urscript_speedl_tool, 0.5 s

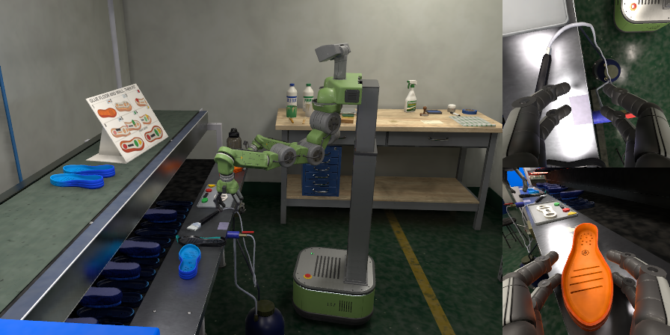R -93 838 2440, -55 35 -76, -81 0 59, 65, tips 18 -45 147, 18 36 146, -18 44 147, -18 -44 147. L -107 801 1754, 2 99 17, 96 3 -27, 45, tips 18 31 147, 18 -30 147, -18 -30 147, -18 30 147. Base. Camera 869, 0 33 94, 100 1 0

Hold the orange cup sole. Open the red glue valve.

speedl(in_tool([0.000, 0.000, 0.000, 0.00, 0.00, 0.00]), a=5) # right
rq_move(123) # right
set_thumb([0.000, 0.000, 0.000]) # right
set_index([0.000, 0.000, 0.000]) # right
set_middle([0.000, 0.000, 0.000]) # right
set_ring([0.000, 0.000, 0.000]) # right
speedl(in_tool([0.041, -0.155, -0.022, -0.10, -0.29, 0.44]), a=5) # left
rq_move(170) # left
set_thumb([0.000, 0.000, 0.000]) # left
set_index([0.000, 0.000, 0.000]) # left
set_middle([0.000, 0.000, 0.000]) # left
set_ring([0.000, -0.004, 0.000]) # left
set_base([0.000, 0.000, 0.000])
